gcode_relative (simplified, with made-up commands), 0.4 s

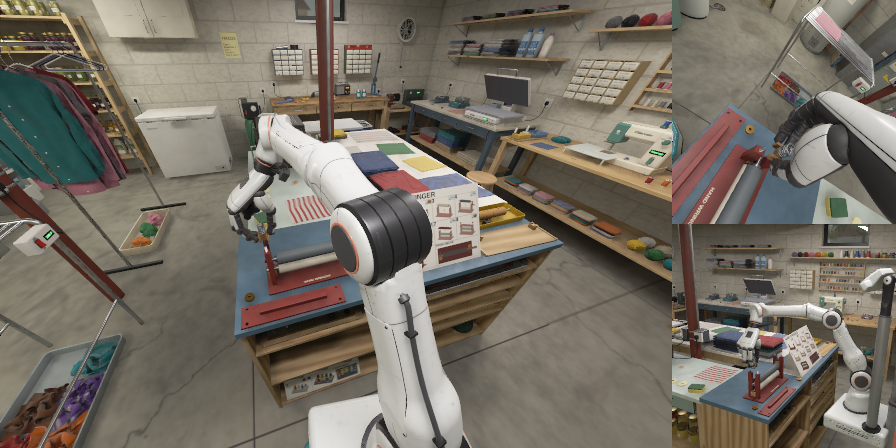R 578 283 231, 2 -15 -99, -16 98 -16, 26, tips 22 43 177, 33 91 178, 9 91 178, -14 60 80, -31 59 72. Base. Camera 27 144 676, 77 -13 -62, -16 -99 0

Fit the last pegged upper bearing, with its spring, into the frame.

G91 G1 X0.4 Y0.5 Z-12.4 A0.0 B0.0 C0.0 S11.7
